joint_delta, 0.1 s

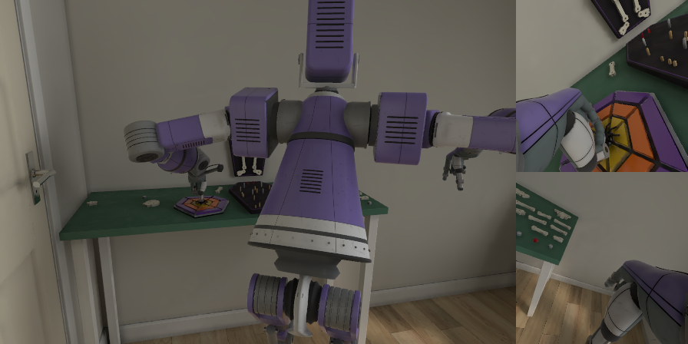R joints 117 113 -92 129 84 -51 8, 359 -407 160, 0 0 -100, 98 18 0, 72, tips 15 -12 123, 15 106 124, 6 44 74, -10 40 66. L joints 129 128 -129 131 31 -45 56, 274 474 24, 2 1 -100, -87 -49 -2, 0, tips 17 -40 104, 20 -51 105, 6 -44 65, -10 -42 58. Torso joints 406. Base. Camera -877 -96 469, 93 27 -25, 29 -96 1

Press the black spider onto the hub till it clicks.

R501496503501498497506499t500500500i500500500m500500500r500500500 L513493469484485506509500t504479487i504519488m500499498r500500499 B500500500
